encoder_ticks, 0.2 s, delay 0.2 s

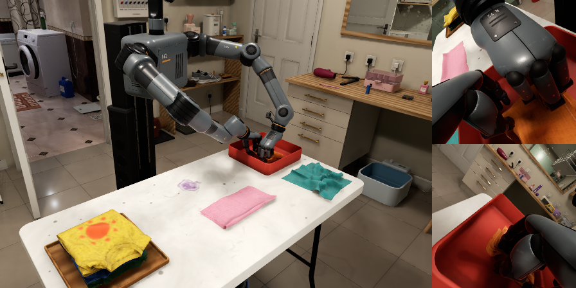R joints 63 27 -102 90 6 -20 64, 470 156 33, 16 15 -98, 33 92 19, 22, tips 17 27 124, 25 66 125, 6 66 125, -13 41 67. L joints 80 40 -122 62 -27 50 71, 547 129 34, 3 19 -98, 36 91 19, 22, tips 17 -27 124, 25 -66 125, 6 -66 124, -13 -41 67. Torso joints 669. Base. Camera 886 -1198 735, -37 82 -43, 90 43 4
2760,2351,883,3069,2114,1819,2772,22,17,27,124,25,66,125,6,66,125,-13,41,67,2953,2508,662,2757,1741,2614,2860,22,17,-27,124,25,-66,125,6,-66,124,-13,-41,67,669,0,0,2048

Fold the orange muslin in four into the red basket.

2822,2359,837,3106,2185,1789,2773,22,17,27,124,25,66,125,6,66,125,-13,41,67,2935,2510,686,2752,1764,2630,2841,22,17,-28,124,25,-65,125,6,-65,125,-13,-41,67,669,0,0,2048
